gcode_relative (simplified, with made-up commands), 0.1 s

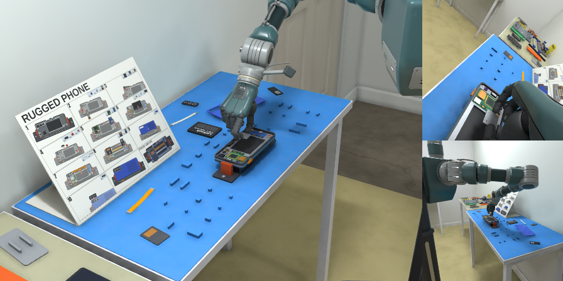R 435 -60 68, 0 2 -100, 47 88 2, 10, tips 18 30 106, 18 64 107, 6 45 63, -10 42 56, -22 42 51. Base. Camera 423 1212 799, 7 -86 -50, -100 -6 -3

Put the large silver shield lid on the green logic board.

G91 G1 X7.0 Y11.3 Z-8.4 A0.1 B0.0 C-0.3 S0.0
